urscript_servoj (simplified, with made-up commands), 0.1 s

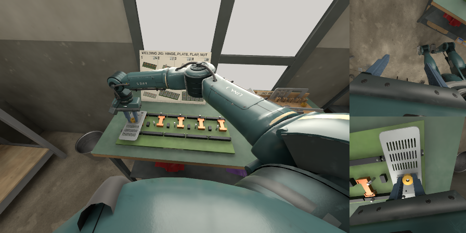R joints 87 5 -99 58 -87 80 -102, 556 -14 54, 0 0 -100, 42 91 0, 25. L joints 137 83 -121 130 -75 99 27, 309 331 210, 0 0 -100, -35 -94 0, 94. Torso joints 377. Base. Head -25 46. Camera 102 -34 486, 63 -30 -72, -43 -90 0
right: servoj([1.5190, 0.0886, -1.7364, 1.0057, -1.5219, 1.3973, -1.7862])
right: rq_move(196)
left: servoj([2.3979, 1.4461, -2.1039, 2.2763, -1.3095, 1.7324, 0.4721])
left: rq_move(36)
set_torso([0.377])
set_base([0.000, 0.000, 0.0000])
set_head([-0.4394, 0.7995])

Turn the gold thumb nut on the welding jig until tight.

right: servoj([1.5342, 0.0852, -1.7702, 1.0054, -1.4926, 1.3781, -1.2723])
right: rq_move(224)
left: servoj([2.3973, 1.4451, -2.1042, 2.2755, -1.3095, 1.7318, 0.4720])
